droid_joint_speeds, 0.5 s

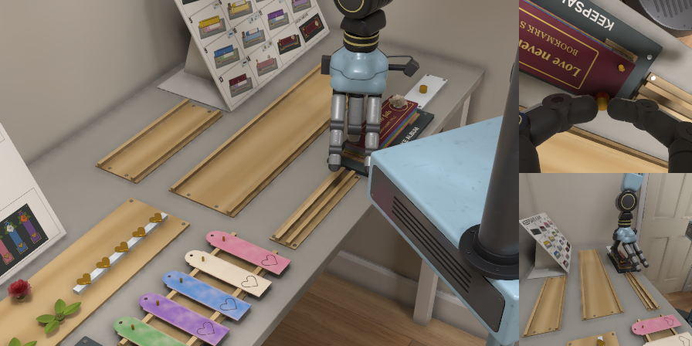R joints 1 30 11 138 -16 15 -124, 470 74 52, -3 2 -100, -85 52 4, 8, tips 0 -20 158, 30 122 159, 0 12 160, -30 122 159. Torso joints 517. Camera -551 719 853, 73 -33 -60, -41 -91 -1

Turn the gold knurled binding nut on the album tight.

[-0.33, -0.03, -0.37, 0.04, 0.83, -0.10, 1.29, 1.00, 0.000, 0.006, -0.002, 0.000, -0.021, 0.016, 0.000, -0.009, -0.005, 0.000, -0.022, 0.016, -0.001]
